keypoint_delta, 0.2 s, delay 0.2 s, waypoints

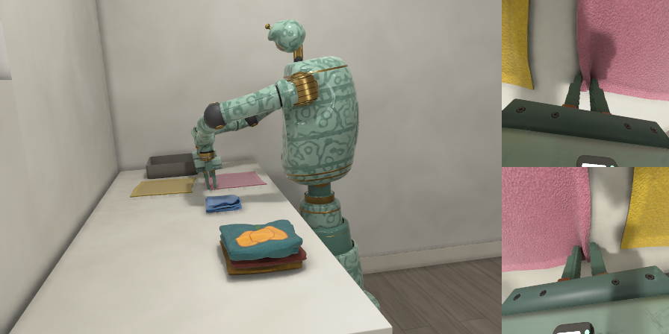R -236 467 2001, 7 100 3, -99 8 -15, 16. L -198 467 1785, 6 100 1, 99 -6 14, 16. Base. Camera 1282, -1 22 98, 100 6 0

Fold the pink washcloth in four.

R505502500492501498512499502 L505502500492500499512500501 B500500500
